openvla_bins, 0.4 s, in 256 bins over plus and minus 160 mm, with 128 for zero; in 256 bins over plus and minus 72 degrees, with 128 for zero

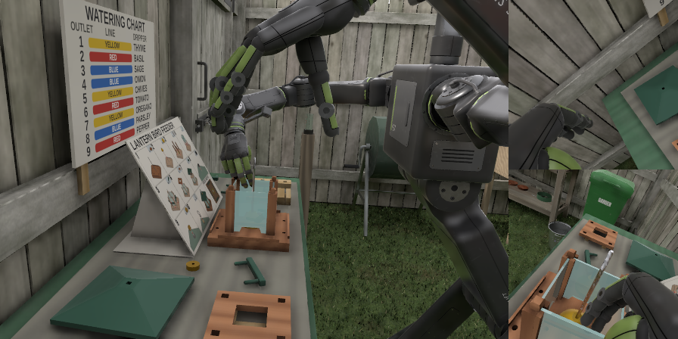R -15 32 1075, 24 96 15, -10 18 -98, 13, tips 15 33 125, 24 60 125, 6 61 125, -10 40 65, -22 39 58. L 24 -51 428, -4 96 26, 100 6 -7, 96, tips 15 12 123, 21 -106 124, 4 -106 125, -13 -107 122, -28 -104 102. Base. Camera 1271, 4 -96 -26

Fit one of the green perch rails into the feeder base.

128 117 125 128 128 128 33 128 128 128 128 128 128 128 128 128 128 128 128 129 128 129 128 128 128 128 128 128 255 128 128 128 128 128 128 128 128 128 128 128 128 128 128 128 128 128 128
